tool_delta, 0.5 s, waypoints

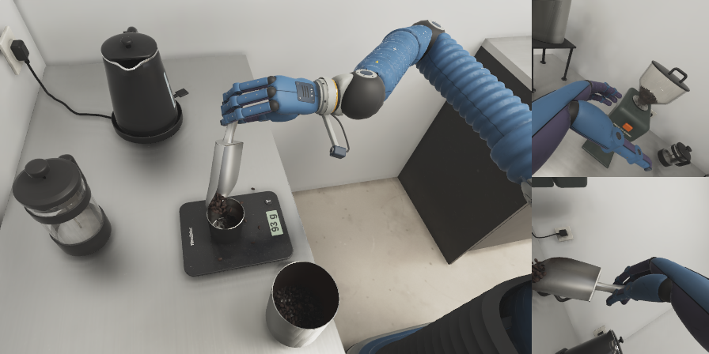R -28 406 444, -87 48 10, -47 -73 -50, 3, tips 16 36 145, 24 59 143, 6 48 143, -11 50 139. L 125 229 -94, -75 30 59, 58 -15 80, 116, tips 15 27 139, 23 -111 142, 6 -111 142, -11 -112 137. Camera 641, 6 79 61, 100 -8 0

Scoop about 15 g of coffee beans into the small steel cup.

R501499497492498498498t501520497i496482492m500496498r500496498 L500500500
